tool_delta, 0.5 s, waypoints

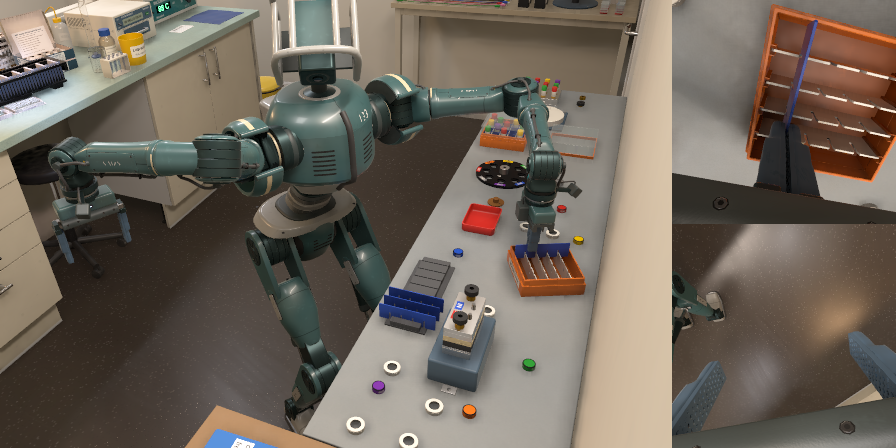R -533 723 1053, 0 100 0, -82 0 -57, 110. L 414 850 1170, 0 100 0, 0 0 -100, 1. Base. Camera 915, -3 55 84, 100 5 0

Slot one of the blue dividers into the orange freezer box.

L500500512500500500499 B500500500
